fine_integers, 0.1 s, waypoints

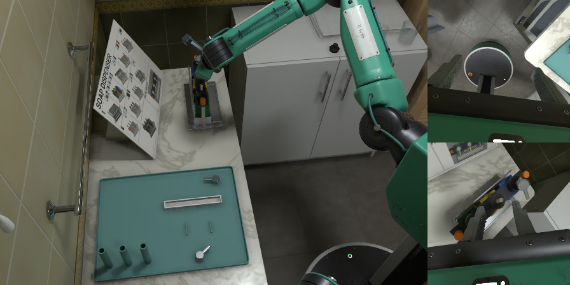R 245 -831 225, -10 -61 -79, -77 -45 44, 42. L 578 -17 360, 0 0 -100, 0 -100 0, 110. Base. Camera 793 47 1175, -34 -50 -79, -83 56 0
24467,-83137,22489,22367,-11122,2540,4249,57816,-1707,36039,-31399,-21,25,11000,0,0,0

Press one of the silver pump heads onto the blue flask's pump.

21649,-87609,22165,21437,-11792,2223,4344,57796,-1683,35979,-31405,-20,10,11000,1,2,0
